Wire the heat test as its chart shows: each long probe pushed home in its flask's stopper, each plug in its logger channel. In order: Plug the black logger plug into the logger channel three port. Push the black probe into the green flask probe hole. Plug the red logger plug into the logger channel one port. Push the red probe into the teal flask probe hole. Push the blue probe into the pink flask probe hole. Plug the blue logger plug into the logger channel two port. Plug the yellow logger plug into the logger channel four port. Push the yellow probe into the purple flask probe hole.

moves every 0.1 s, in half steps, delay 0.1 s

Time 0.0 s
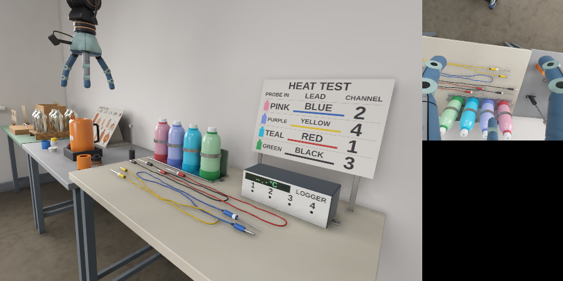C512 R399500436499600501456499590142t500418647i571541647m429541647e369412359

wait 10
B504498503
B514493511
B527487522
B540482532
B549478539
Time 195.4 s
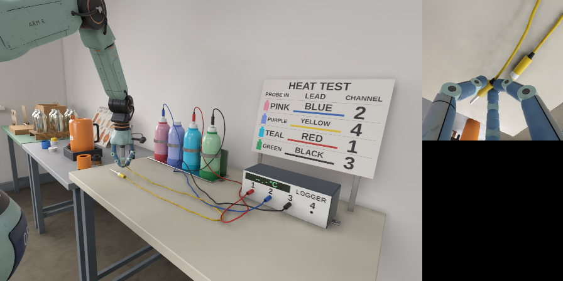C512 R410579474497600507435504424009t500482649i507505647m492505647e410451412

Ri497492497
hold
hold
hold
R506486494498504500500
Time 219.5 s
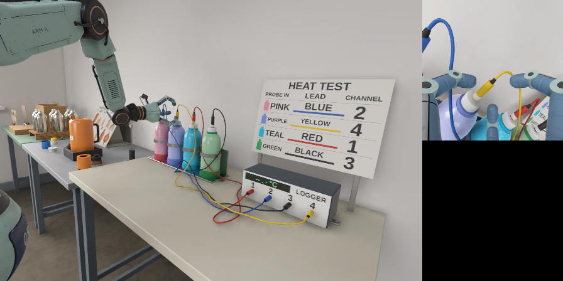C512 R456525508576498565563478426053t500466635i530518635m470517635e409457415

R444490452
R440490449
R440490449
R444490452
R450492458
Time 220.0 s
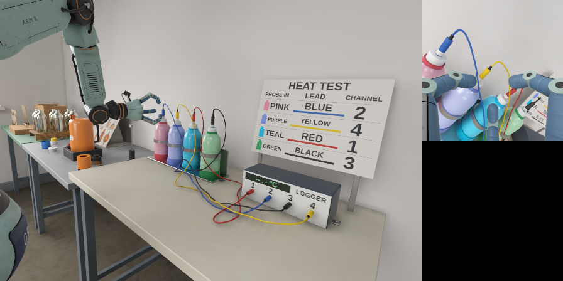C512 R441523495576498565564478426052t500466635i529517635m471517635e401448412

R459494468
R473496479
R486498489
hold
R500500500
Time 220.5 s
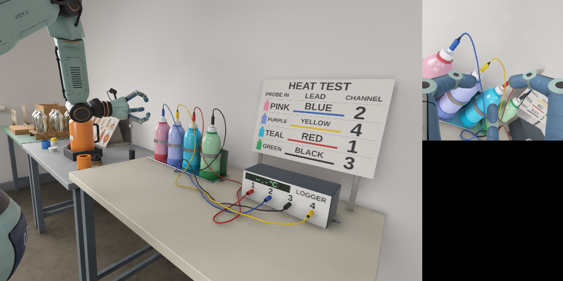C512 R432521487576498565563478426052t500466635i529517635m471517635e395444410

hold
hold
hold
hold
hold
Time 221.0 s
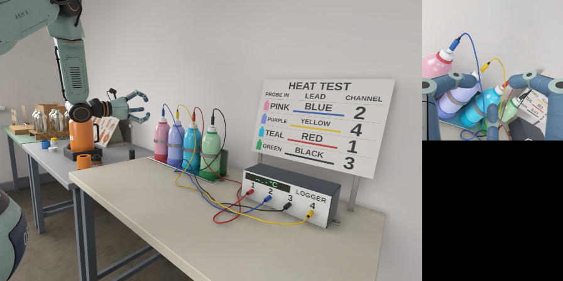C512 R432521487576498565563478426052t500466635i529517635m471517635e395444410

hold
hold
hold
hold
hold
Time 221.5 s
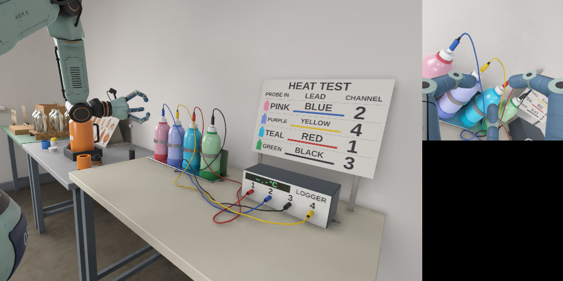C512 R432521487576498565563478426052t500466635i529517635m471517635e395444410

done
